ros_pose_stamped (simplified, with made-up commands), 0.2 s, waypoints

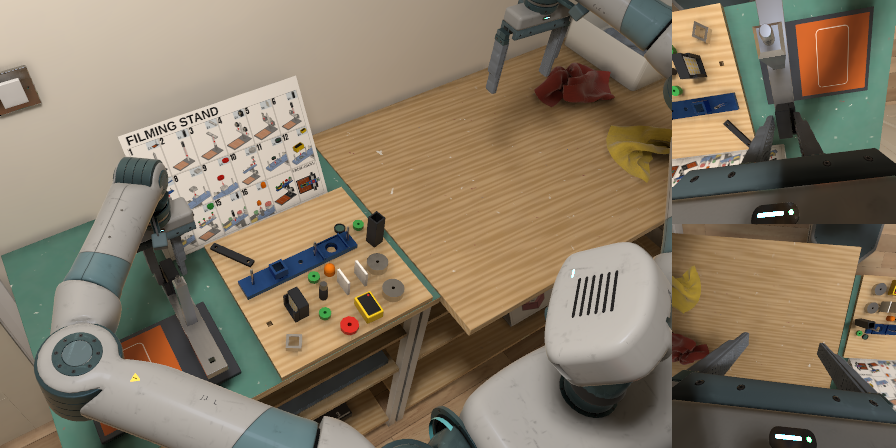R 682 -399 348, 0 0 -100, 0 100 0, 128. L 667 395 144, 0 0 -100, -8 100 0, 36. Camera -92 431 1123, 57 -30 -76, -44 -90 2
right_pose: {position: {x: 0.6824, y: -0.3988, z: 0.3478}, orientation: {x: 0.000, y: -1.000, z: 0.001, w: 0.001}}
right_gripper: {position: 0.1280}
left_pose: {position: {x: 0.6671, y: 0.3949, z: 0.1435}, orientation: {x: -0.042, y: 0.999, z: 0.000, w: 0.000}}
left_gripper: {position: 0.0360}

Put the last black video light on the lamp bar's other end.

right_pose: {position: {x: 0.6824, y: -0.3989, z: 0.3478}, orientation: {x: 0.001, y: -1.000, z: 0.001, w: 0.001}}
left_pose: {position: {x: 0.6669, y: 0.3952, z: 0.1574}, orientation: {x: -0.042, y: 0.999, z: 0.000, w: 0.000}}
